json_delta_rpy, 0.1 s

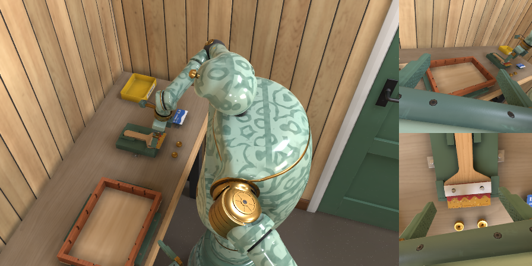R 331 -305 937, 24 -6 -97, -10 -99 4, 104. L 272 298 1129, 67 -72 -15, -73 -68 3, 110. Base. Camera 102 727 2138, 4 -66 -75, -100 -6 1

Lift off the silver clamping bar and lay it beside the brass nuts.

{"right": {"position": {"x": 4.5, "y": -2.4, "z": -1.1}, "rotation": {"roll": 0.6, "pitch": -1.4, "yaw": -3.0}}}
